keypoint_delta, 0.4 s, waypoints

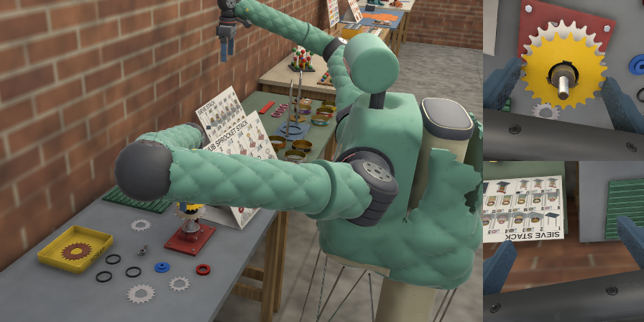R -38 477 1936, 0 100 0, -20 0 -98, 110. L -127 770 1292, 0 100 0, -36 0 -93, 88. Base. Camera 1738, 2 44 90, 100 -4 0

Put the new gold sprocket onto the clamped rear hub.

R500500500500500500500500500 L500503500503500509497500492 B500500500
